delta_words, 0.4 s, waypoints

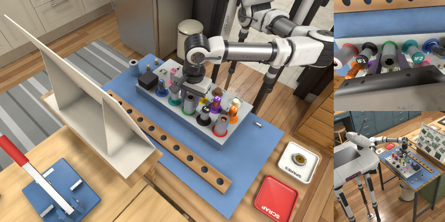R 80 596 483, 0 100 0, -85 0 52, 39. Base. Camera 1572, 0 80 59, 100 0 0

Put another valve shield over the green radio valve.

R down 3 away 2 close 10 B500500500
